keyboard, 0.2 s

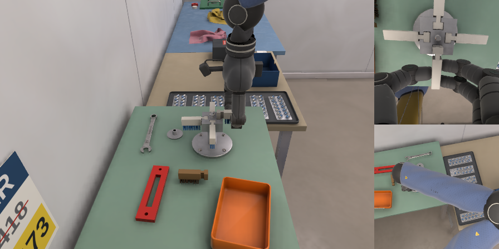R 101 394 549, 1 100 5, 8 -5 100, 8, tips 0 -17 157, 15 13 160, -15 13 160. Base. Camera 1360, -3 59 80, 100 5 0

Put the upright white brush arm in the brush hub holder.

> f3 x8
